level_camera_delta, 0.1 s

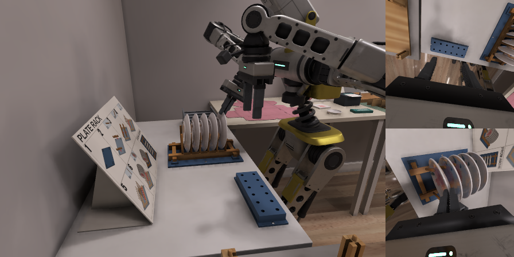R 115 265 885, -52 85 -9, -84 -53 -15, 3. L 147 164 561, -1 100 0, -10 0 99, 61. Base. Camera 447, -1 35 94, 100 3 0

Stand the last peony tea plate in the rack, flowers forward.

R499504500500500500497 L500500500 B500500500
